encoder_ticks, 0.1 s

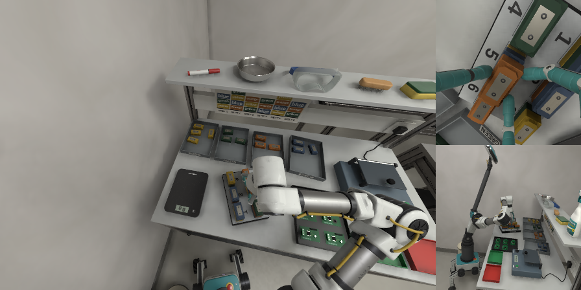R joints 151 54 -90 130 123 -102 -13, 488 -197 98, 14 -8 -99, -1 100 -8, 37, tips 0 -28 199, 19 13 198, -20 12 198. Torso joints 141. Base. Camera 312 -19 737, 56 -9 -82, -16 -99 0
3762,2660,1020,3528,3447,884,1903,37,0,-28,199,19,13,198,-20,12,198,141,0,0,2048

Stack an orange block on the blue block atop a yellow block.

3758,2679,1026,3553,3435,901,1901,22,0,-22,198,19,7,197,-20,8,197,141,0,0,2048
